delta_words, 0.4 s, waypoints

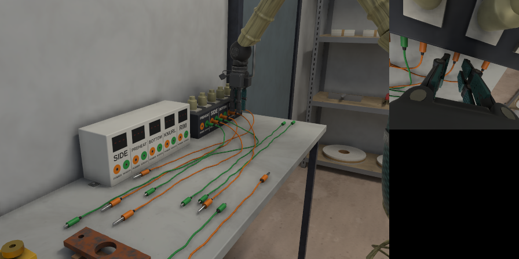R 180 356 1367, -2 100 2, 54 -1 84, 29. Camera 433, 0 32 95, 100 1 0

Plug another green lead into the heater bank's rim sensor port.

R right 38 up 16 near 10 cw 16 open 27
